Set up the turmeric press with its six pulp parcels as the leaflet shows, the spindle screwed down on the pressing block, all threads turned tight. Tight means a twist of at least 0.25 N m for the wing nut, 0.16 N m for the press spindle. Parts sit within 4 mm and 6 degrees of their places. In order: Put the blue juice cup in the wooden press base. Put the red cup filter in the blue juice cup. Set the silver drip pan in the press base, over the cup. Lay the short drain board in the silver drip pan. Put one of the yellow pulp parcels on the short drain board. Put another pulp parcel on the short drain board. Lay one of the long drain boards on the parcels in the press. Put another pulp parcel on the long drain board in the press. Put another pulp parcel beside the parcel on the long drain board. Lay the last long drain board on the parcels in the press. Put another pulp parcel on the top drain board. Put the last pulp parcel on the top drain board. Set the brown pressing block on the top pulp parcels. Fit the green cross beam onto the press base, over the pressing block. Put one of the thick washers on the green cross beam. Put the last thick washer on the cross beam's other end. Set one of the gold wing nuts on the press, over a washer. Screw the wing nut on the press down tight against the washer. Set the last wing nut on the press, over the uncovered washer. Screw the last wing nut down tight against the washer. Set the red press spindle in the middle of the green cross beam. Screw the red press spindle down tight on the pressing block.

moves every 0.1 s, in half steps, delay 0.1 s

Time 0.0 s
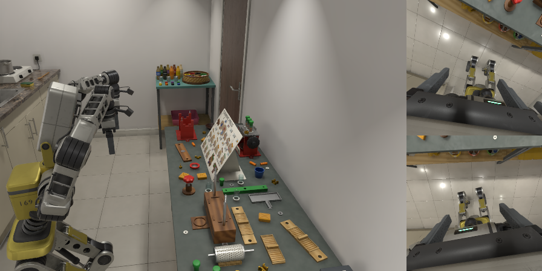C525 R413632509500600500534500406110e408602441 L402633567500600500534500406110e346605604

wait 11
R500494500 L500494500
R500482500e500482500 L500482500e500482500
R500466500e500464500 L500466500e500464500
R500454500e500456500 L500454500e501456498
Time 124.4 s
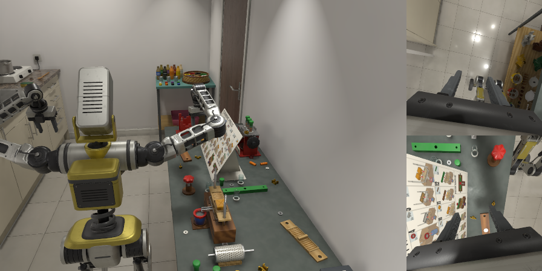C525 R501660615505599489409500459066e518627555 L323643568496596529599500515057e272628520

B531500501
B535500500
B539500500
B543500500
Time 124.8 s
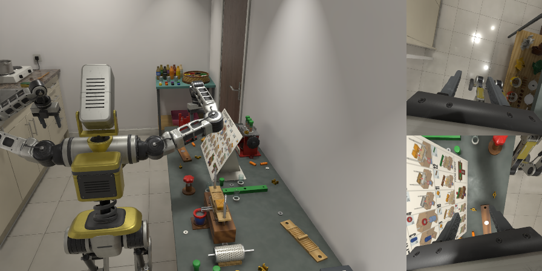C525 R499660628505599489409500459066e517627566 L321643581496596529599500515057e271628530

B547500500
B550500500
B554500501
B558500501
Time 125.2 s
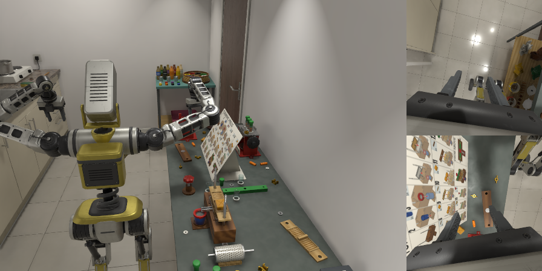C525 R495660652505599489409500459066e513627593 L317643605496596529599500515057e267628557

B561500501
B563500500
B565500500
B567500500
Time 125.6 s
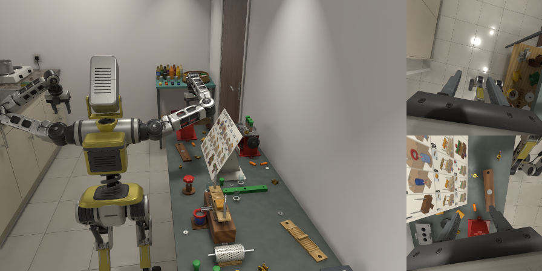C525 R491660680505599489409500459066e508627621 L313643633496596529599500515057e262628584

B569500501
B570500501
B572500501
B573500500
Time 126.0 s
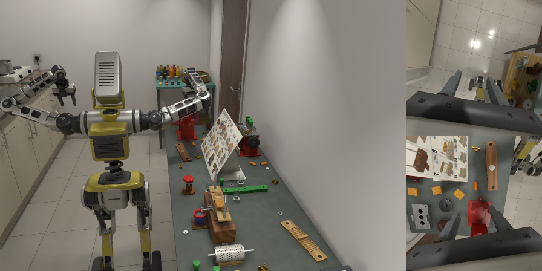C525 R486660707505599489409500459066e505627644 L308643659496596529599500515057e259628607

B573500500
B572500501
B572500501
B572500501
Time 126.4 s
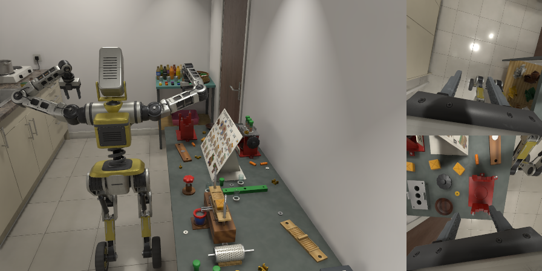C525 R480660744505599489409500458066e499627685 L303643695496596529599500515057e253628647

B571500500
B570500500
B568500501
B566500501
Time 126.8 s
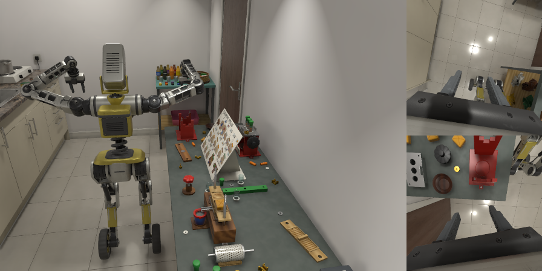C525 R475660775505599489409500458066e494627716 L298643727496596529599500516057e248628678

B564500500
B562500500
B559500501
B556500501
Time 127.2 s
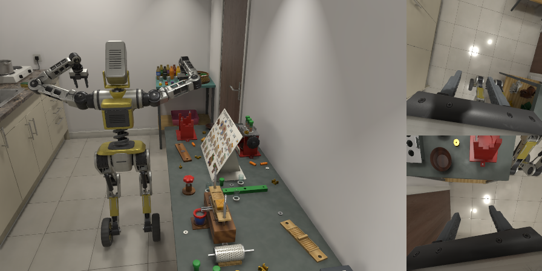C525 R472660799505599489409500458066e490627737 L294643751496596529599500516057e245628699

B552500500
B548500500
B545500500
B541500500
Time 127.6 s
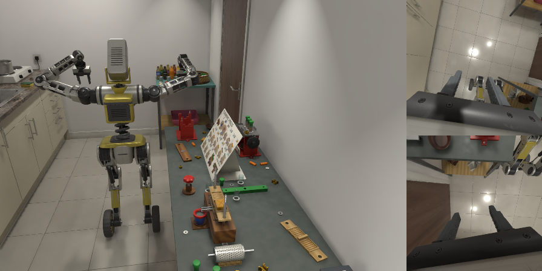C525 R467660824505599489409500458066e486627765 L290643776496596529599500516057e240628727

B536500501
B532500501
B528500500
B523500500
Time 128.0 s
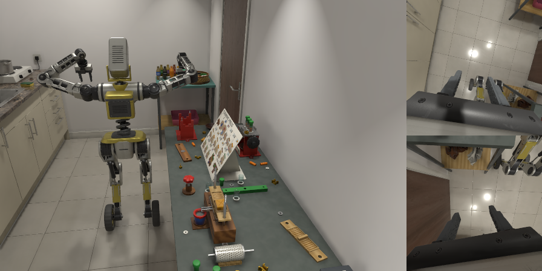C525 R465660839505599489409500458066e483627780 L288643790496596529599500516057e238628741

B518500500
B513500500
B508500500
hold
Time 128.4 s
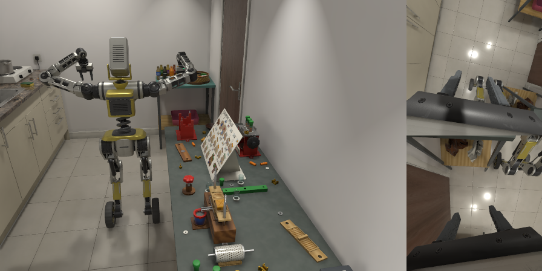C525 R464660845505599489409500458066e483627785 L287643796496596529599500516057e237628747

B501500495
B500500486
B500500476
B500500466
